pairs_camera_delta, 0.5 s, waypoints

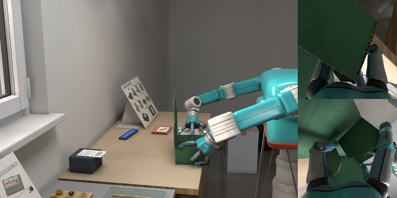R 225 212 1913, -7 87 -49, -11 -50 -86, 91, tips 0 -36 123, 88 0 115, 0 68 123, -87 0 115. L 197 276 1689, -57 71 41, 74 67 -11, 94, tips 0 29 122, 18 0 123, 0 -78 118, 0 0 119. Base. Camera 1410, -1 -98 -21

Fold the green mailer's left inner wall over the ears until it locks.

R: position x=-1 y=+0 z=-1 rotation rx=+0.0 ry=+0.3 rz=+0.0 thumb thumb_x=+0 thumb_y=+0 thumb_z=+0 index index_x=-4 index_y=+0 index_z=+3 middle middle_x=+0 middle_y=+0 middle_z=+0 ring ring_x=+13 ring_y=+0 ring_z=+8 | L: position x=+1 y=+5 z=+2 rotation rx=+0.0 ry=+0.1 rz=-0.2 grip=-3 thumb thumb_x=+0 thumb_y=-1 thumb_z=-1 index index_x=-7 index_y=+0 index_z=-2 middle middle_x=+0 middle_y=+2 middle_z=+1 ring ring_x=+2 ring_y=+0 ring_z=-3 | base forward=+0 left=+0 turn_left=+0.0
